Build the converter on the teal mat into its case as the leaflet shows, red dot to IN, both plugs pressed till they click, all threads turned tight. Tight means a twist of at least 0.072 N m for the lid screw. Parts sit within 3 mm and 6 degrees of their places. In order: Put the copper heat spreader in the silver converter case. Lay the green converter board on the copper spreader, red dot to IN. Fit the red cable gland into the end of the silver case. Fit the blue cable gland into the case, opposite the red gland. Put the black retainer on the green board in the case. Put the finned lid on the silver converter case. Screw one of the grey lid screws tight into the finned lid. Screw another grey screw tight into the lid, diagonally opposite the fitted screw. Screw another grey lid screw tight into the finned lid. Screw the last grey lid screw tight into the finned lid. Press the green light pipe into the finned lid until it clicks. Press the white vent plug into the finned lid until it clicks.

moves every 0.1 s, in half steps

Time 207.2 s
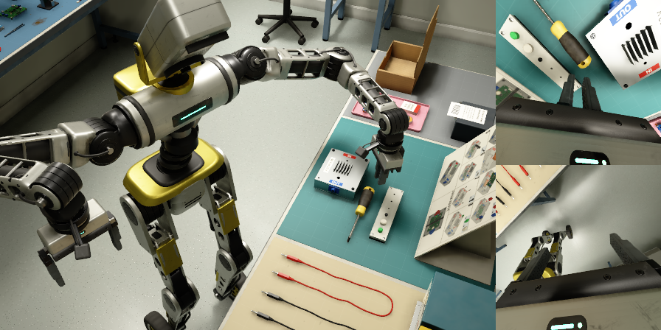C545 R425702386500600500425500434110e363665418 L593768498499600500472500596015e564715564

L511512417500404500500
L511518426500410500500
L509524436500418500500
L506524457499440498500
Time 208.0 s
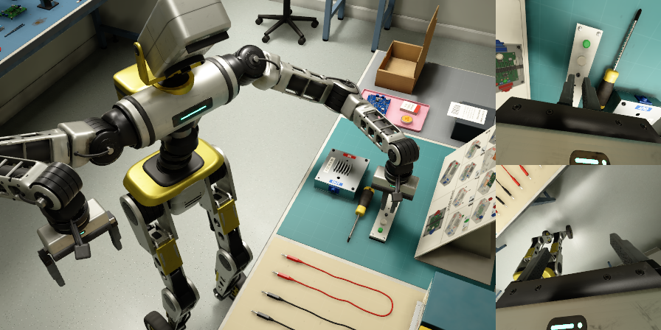C545 R426702386500600500425500434110e363665418 L595775479499600500409500542015e565726544

L500500500
hold
L502510499
L500520500
L501524502
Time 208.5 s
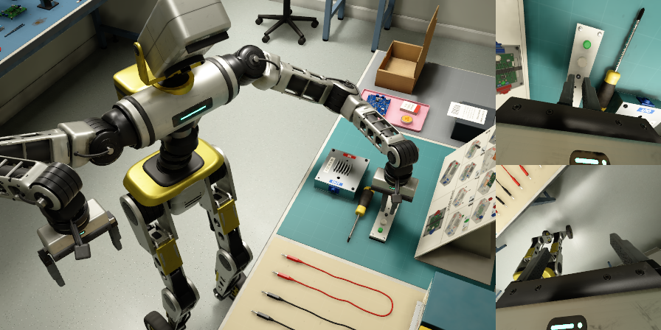C545 R425702386500600500425500434110e363665418 L596777479500600500410500543015e565727544

L501522502
L500516500
L499510498
hold
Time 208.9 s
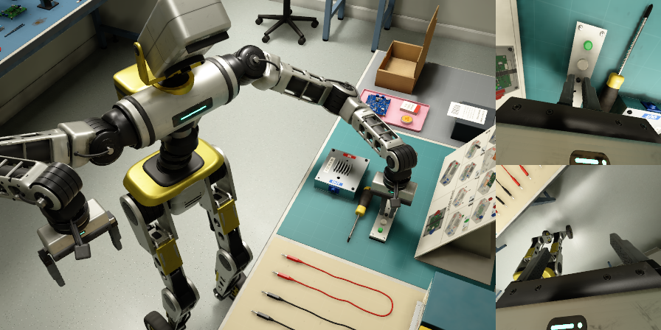C545 R426702386500600500425500434110e363665418 L596781479500600500410500543015e564728544

L500502500
L500500500500500500485
hold
L500500500
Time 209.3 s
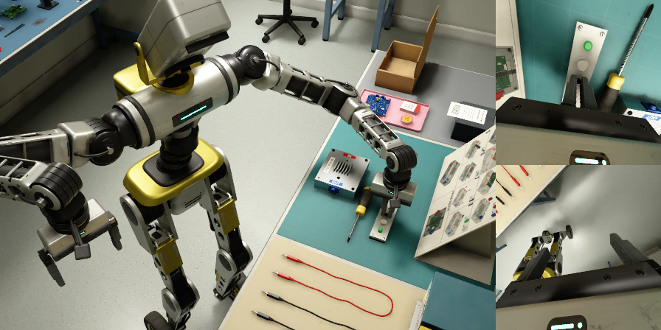C545 R426702386500600500425500434110e363665418 L596781479500600500410500543008e564728544

hold
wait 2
L500490500
L500478500
L500464500
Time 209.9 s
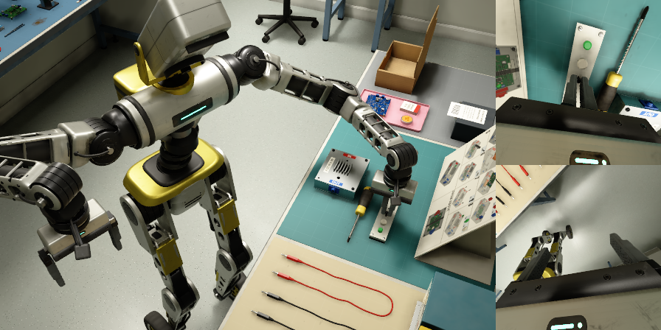C545 R426702386500600500425500434110e363665418 L596778479500600500410500543008e565727544

L499458503500498500500
L492458506500484500500
L480466514500466500500
L465472524500434500500
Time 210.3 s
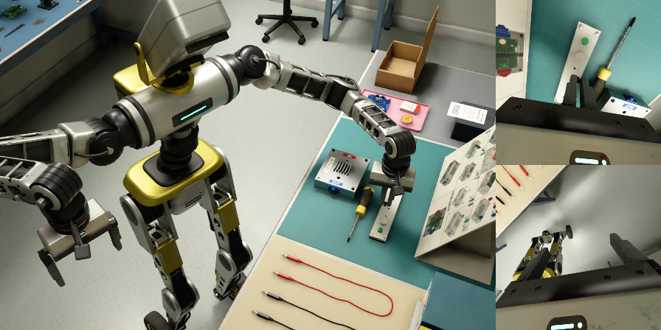C545 R426702386500600500425500434110e363665418 L593770481500600500403500525008e565725546

L452476534500406500500
L444482540501392502500
L442488541501388502500
L443492539501388502500
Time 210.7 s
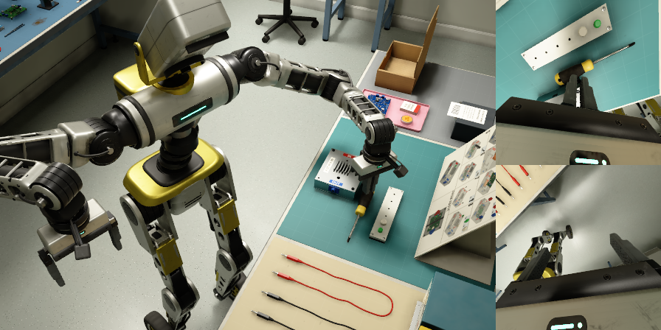C545 R425702386500600500425500434110e363665418 L581766489501600500414500448008e563726556

L441494540500390500500e484496550
L441498540500390500500
L442500541498388501500
L442502541499388503500
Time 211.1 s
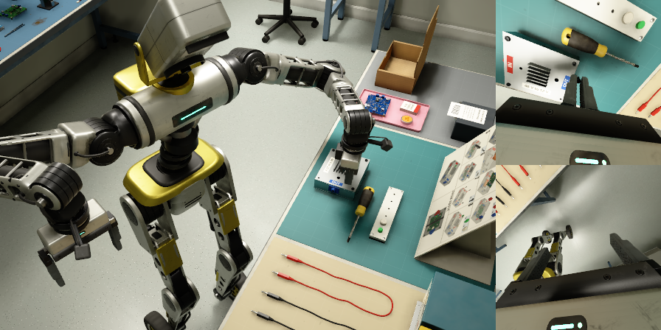C545 R426702386500600500425500434110e363665418 L568765498501600500480500402008e559725567

L441504540501388502500
L443508539501388502500
L445512538500390500500
L449516538500396500500e480474545
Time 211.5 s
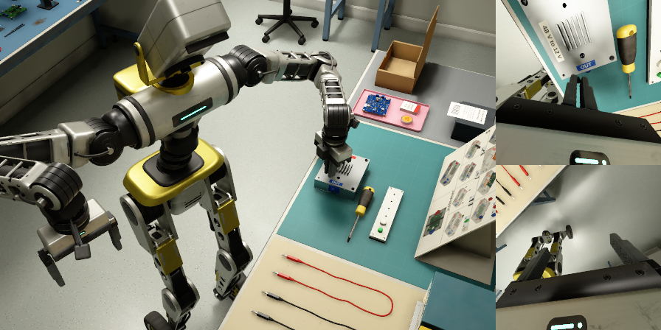C545 R425702386500600500425500434110e363665418 L556767507501600500558500418008e554724577

L456520533500408500500e481478538
L472520520500432500500e482498522
L486518509498458501500e484512508
L496510502500480500500e494508505
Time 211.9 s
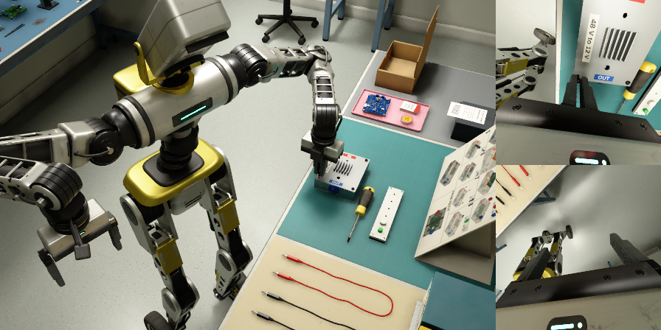C545 R425702386500600500425500434110e363665418 L551771511500600500586500449008e550722583

hold
L500500500
L500500500500500500500
hold
L500502500
L501506502
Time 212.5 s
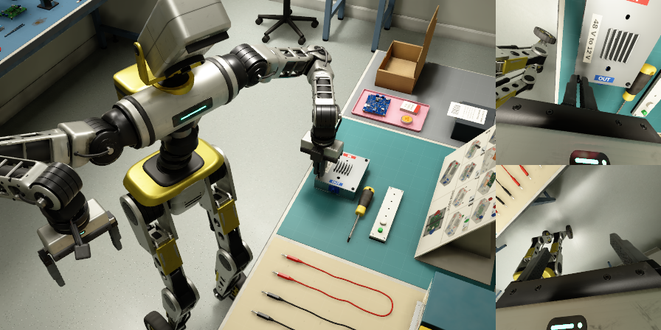C545 R425702386500600500425500434110e363665418 L551772511501600500588500452008e550722583

L501510502
L500510500
L500512500
L500510500
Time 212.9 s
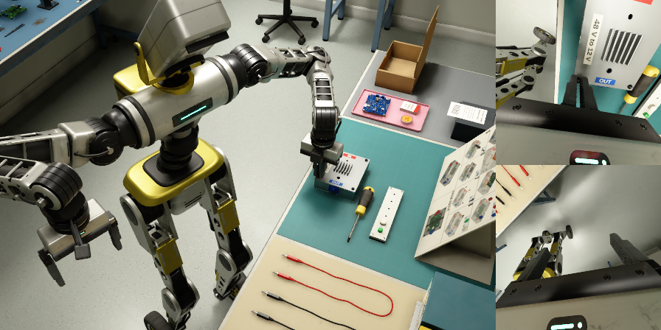C545 R426702386500600500425500434110e363665418 L551773511501600500588500452008e549723583

L500510500
hold
L500500500
hold
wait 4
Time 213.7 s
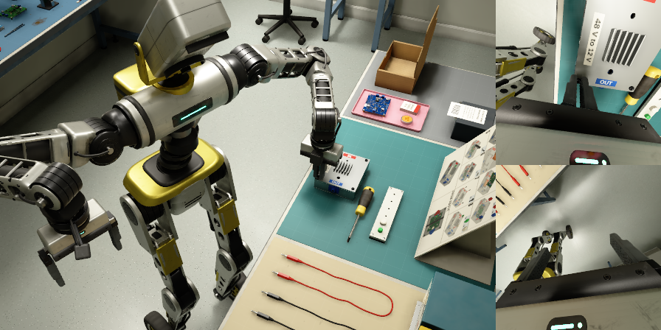C545 R425702386500600500425500434110e363665418 L551775511500600500587500452008e549723583

L500500500500508500500
L500500500500548500500
L500500500500590500500
L500500500500610500500
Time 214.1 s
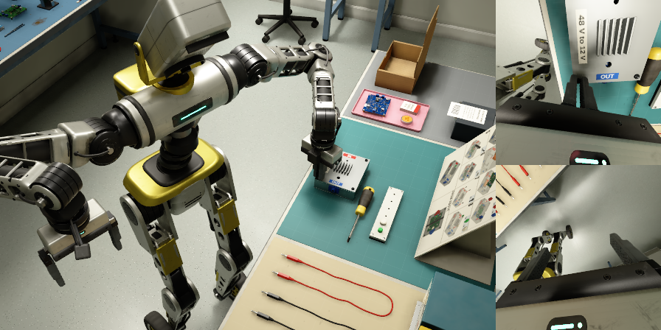C545 R426702386500600500425500434110e363665418 L551775511501600500566500425008e551719583

L500500500500614500500
L500500500502616499500
L500500500502616499500
L500500500500616500500
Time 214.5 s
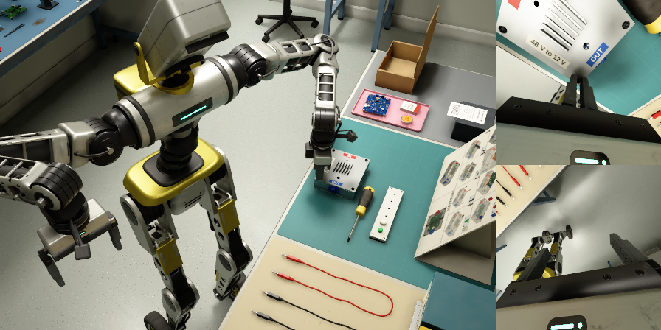C545 R425702386500600500425500434110e363665418 L551775511501600500486500401008e554712582

L499500503501614502500
L499500503502614499500
L499500503502616499500
L501500502502616499500
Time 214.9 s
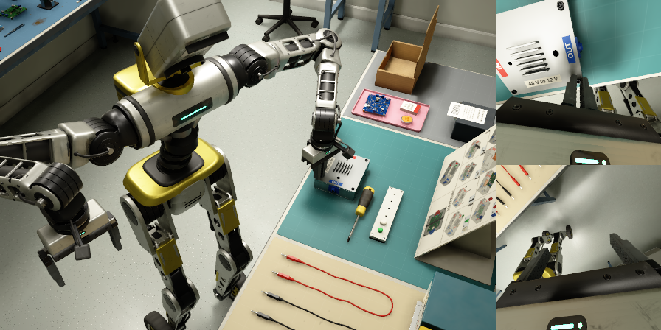C545 R425702386500600500425500434110e363665418 L551775510500600499416500446008e556708582

L501500502502616499500
L502500504502616499500
L502500504502614499500
L502500504502614499500
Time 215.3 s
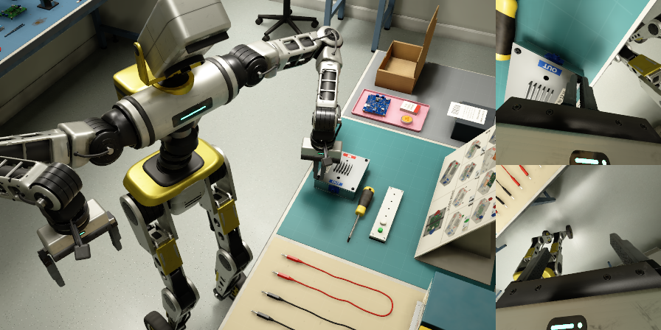C545 R425702386500600500425500434110e363665418 L550775510500600499404500528008e557706582

L502500504502616499500
L504500503501616497500
L504500503501616497500
L504500503501616497500
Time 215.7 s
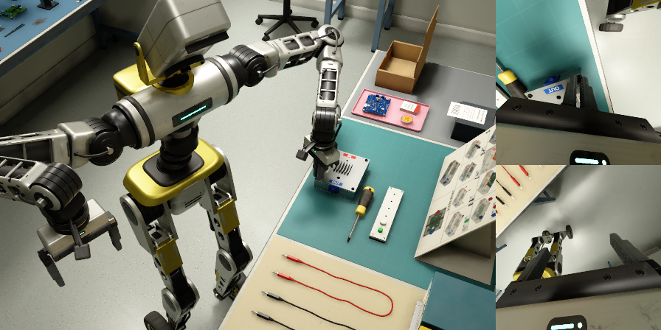C545 R425702386500600500425500434110e363665418 L550775511500600499459500591008e557705581

L504500503501614497500
L503500501501614497500
L503500501502616499500
L504500500502616499500
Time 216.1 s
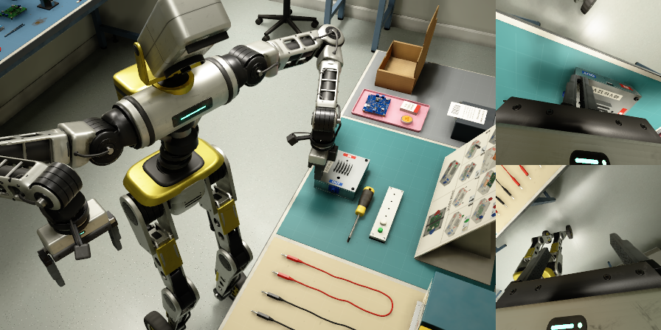C545 R425702386500600500425500434110e363665418 L550775511500600500543500590008e557705581

L504500500499616498500
L503500501499616498500
L503500501499608498500
L502500499502566499500
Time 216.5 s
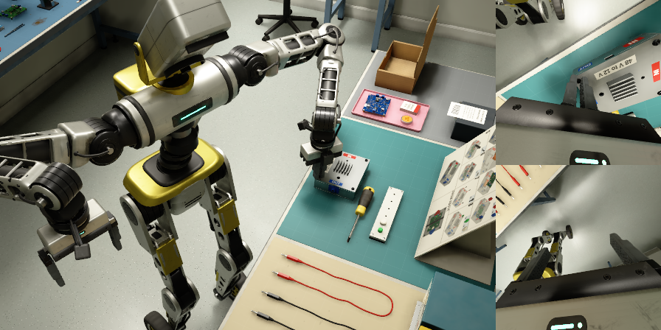C545 R425702386500600500425500434110e363665418 L550775511500600500593500537008e558703581

L502500499502524499500
hold
hold
L502500499498498501510
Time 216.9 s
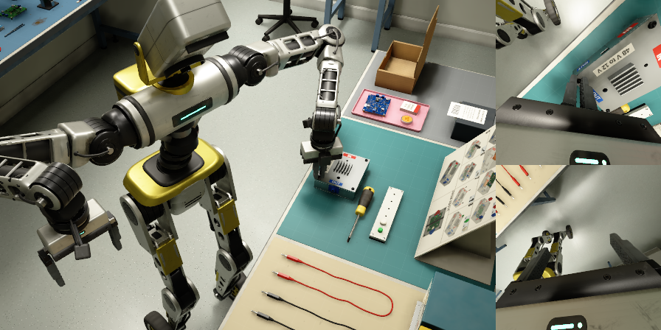C545 R425702386500600500425500434110e363665418 L550775511500600501598500518008e558704581

L502500499497490499507
L500500500500450500500
L500500500500408500500
L500500500500386500500
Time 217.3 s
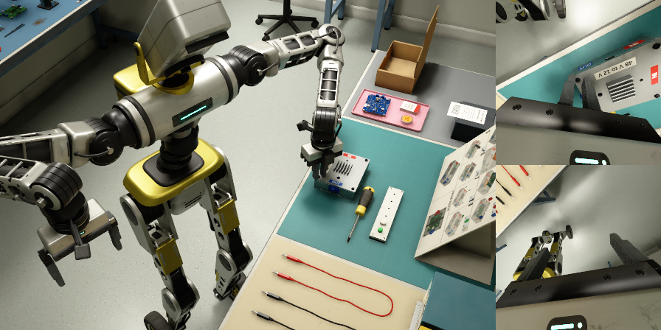C545 R425702386500600500425500434110e363665418 L551775511500600500586500552015e558704581

L500500500500382500500
L500500500500382500500
L500500500500382500500
L498500501500382500500
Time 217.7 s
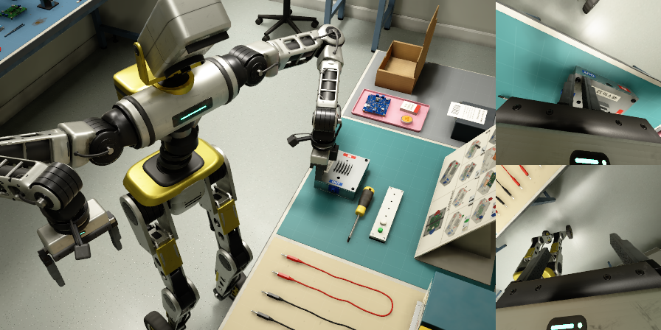C545 R425702386500600500425500434110e363665418 L551775511500600500515500599015e558704581

L498500501500382500500
L500500500498384501500e496508500
L500500500498384501500
L500502500500382500500
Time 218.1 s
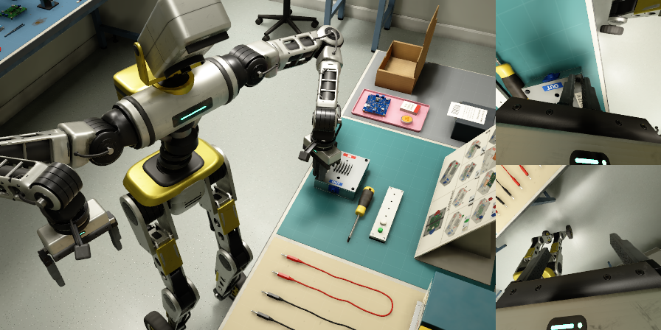C545 R426702386500600500425500434110e363666418 L551775511500600500434500575015e557705582

L500500500500382500500
L500500500500382500500
L500500500500382500500
L500500500500382500500
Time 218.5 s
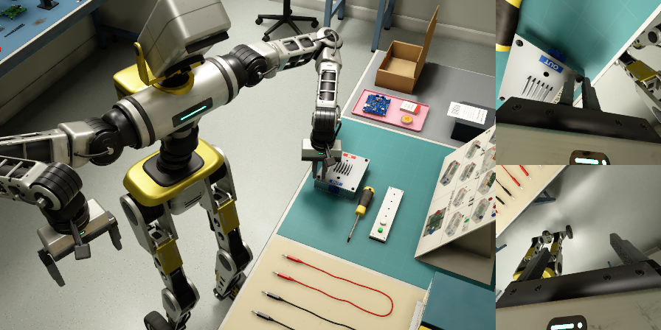C545 R425702386500600500425500434110e363665418 L551775511501600500400501497015e556707582

L500500500500382500500
L500500500500382500500
L500500500498382501500
L500500500498384501500
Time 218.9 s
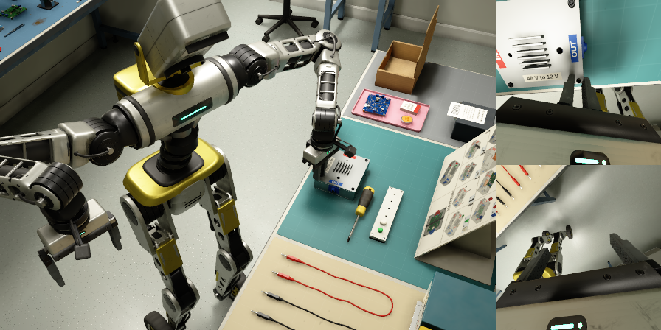C545 R426702386500600500425500434110e363665418 L551775511500600500439500421015e556709582

L500500500500384500500e491522504
L500500500500382500500
L500500500500382500500
L500500500500382500500
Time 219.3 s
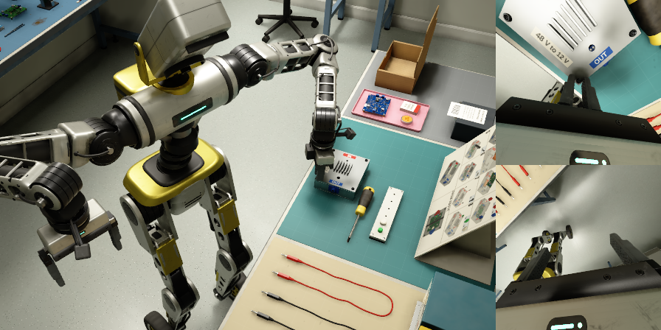C545 R425702386500600500425500434110e363665418 L551775511500600500521500402015e553714583

L500500500500382500500
L500500500500382500500
L500500500499390498500
L500502500499432498500
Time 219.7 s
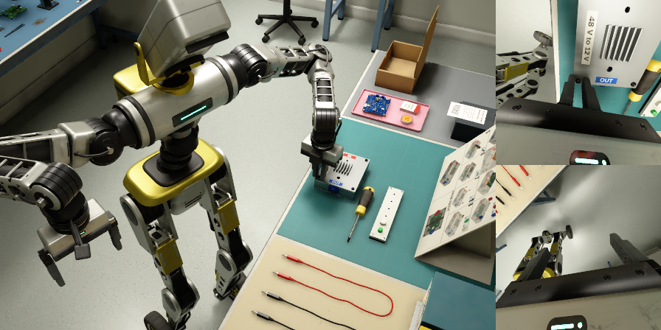C545 R426702386500600500425500434110e363665418 L551775511500600500588500452015e550722583

L500500500500476500500
hold
L500500500
L500500500500500500485
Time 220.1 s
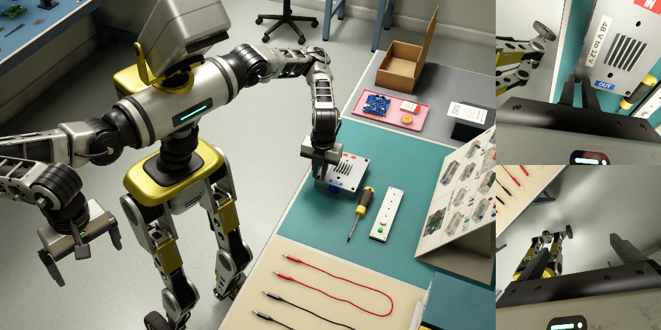C545 R426702386500600500425500434110e363665418 L551775511500600500593500462015e549723583

L500500500500502500500
L502500499500510500500
L500500500500550500500
L500500500500594500500
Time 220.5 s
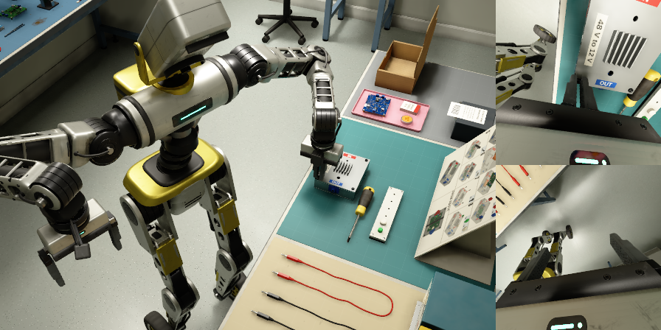C545 R425702386500600500425500434110e363665418 L551775511500600500585500448008e550722583

L500500500500614500500
L500500500500616500500
L500500500500618500500
L500500500500618500500
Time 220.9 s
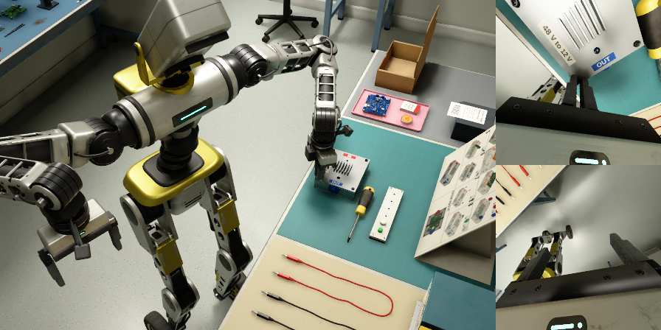C545 R425702386500600500425500434110e363665418 L551775511500600500516500401007e554713583

L500500500502618499500
L498500501502618499500
L499500503500618500500
L499500503500616500500
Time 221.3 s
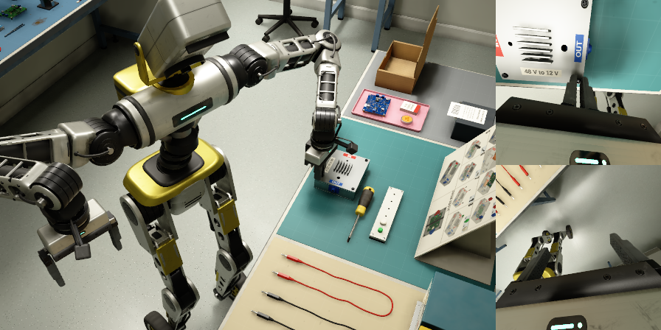C545 R426702386500600500425500434110e363665418 L551775510500600499434500425007e556709582

L499500503502616499500
L501500502502618499500
L501500502502618499500
L502500504502618499500
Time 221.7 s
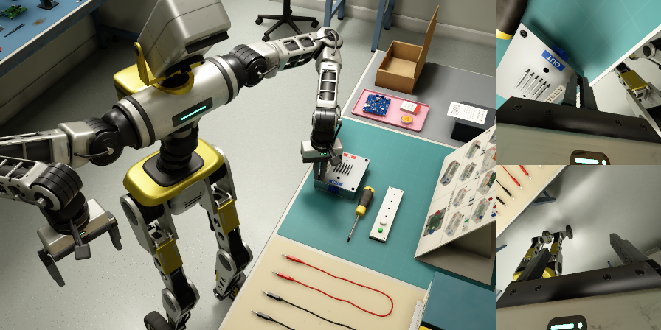C545 R425702386500600500425500434110e363665418 L551775510500600499400500491007e557707582

L502500504502618499500
L502500504502618499500
L502500504501618497500
L504500503501616497500
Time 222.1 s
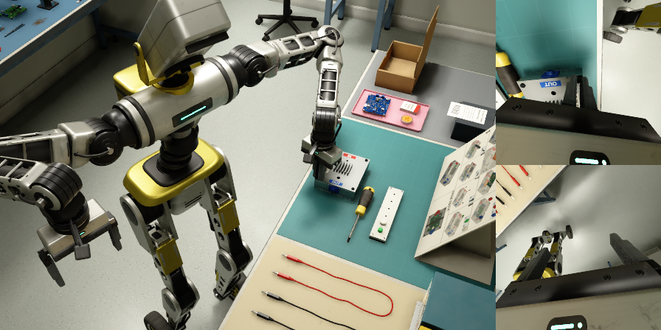C545 R425702386500600500425500434110e363665418 L550775510500600499438501578007e557705581

L504500503502616499500
L504500503502618499500
L503500501501618497500
L503500501501618497500
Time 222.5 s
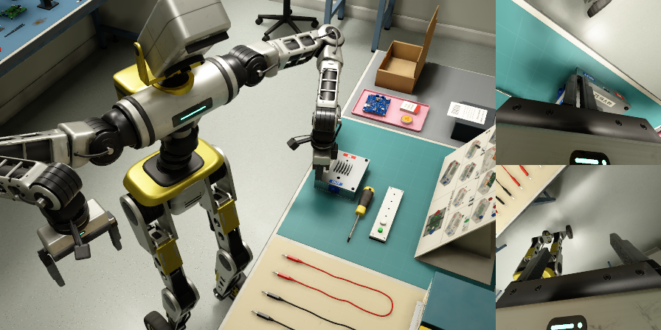C545 R425702386500600500425500434110e363665418 L550775511500600500520500598007e557704581

L503500501501618497500
L503500501500618500500
L503500501500618500500
L502500499499610498500
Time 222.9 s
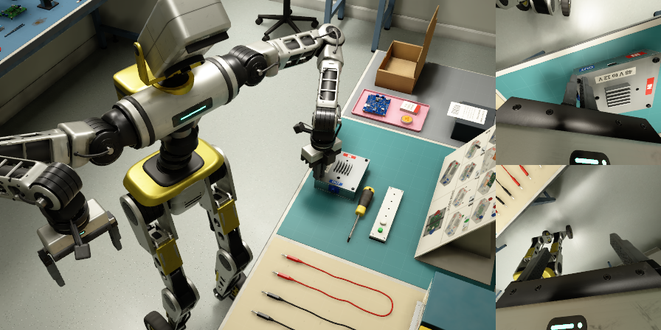C545 R425702386500600500425500434110e363665418 L550775511500600500588500547007e558704581

L502500499499568498500
L502500499500524500500
hold
hold
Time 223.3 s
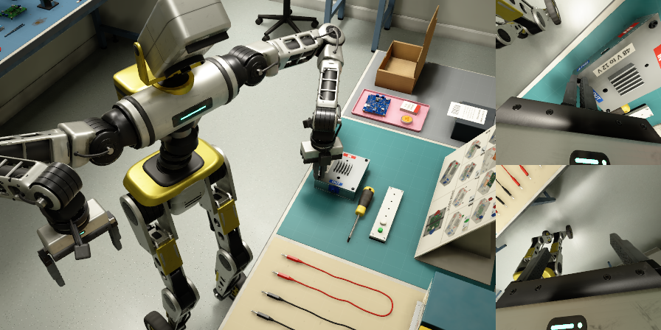C545 R425702386500600500425500434110e363665418 L550775511500600500598500518007e558704581

L502500499500500500510
L502500499500490500507
L500500500500450500500
L498500501500406500500
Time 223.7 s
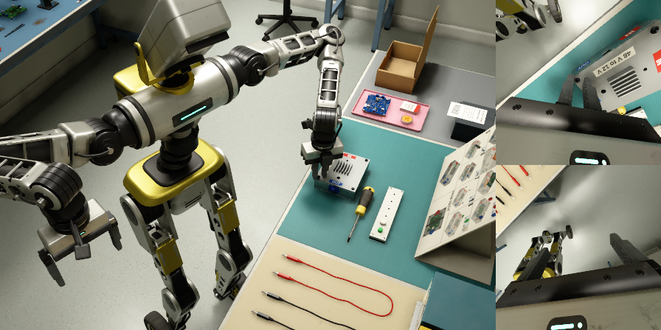C545 R426702386500600500425500434110e363665418 L551775511500600500594500533017e558704581

L498500501500386500500
L500500500500382500500
L500500500500382500500
L500500500500382500500
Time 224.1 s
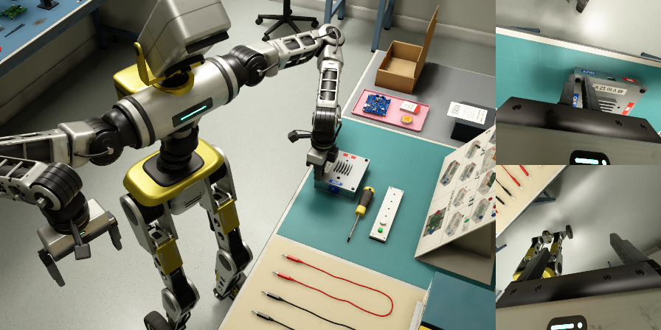C545 R426702386500600500425500434110e363665418 L551775511500600500536500593014e558704581

L500500500500382500500
L500500500500382500500
L500502500500384500500e497508504
L500500500500384500500
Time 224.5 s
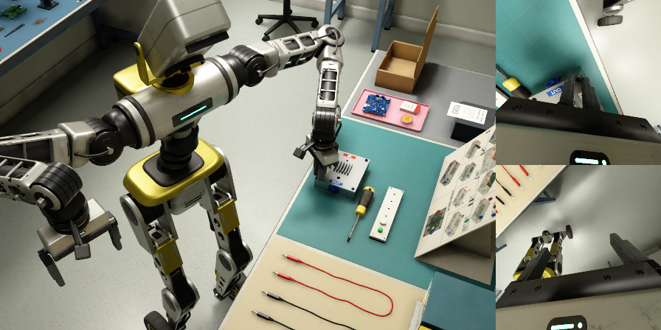C545 R425702386500600500425500434110e363665418 L551775511500600500452500588014e557705581

L500500500500382500500
L500500500500382500500
L500500500500382500500
L500500500500382500500
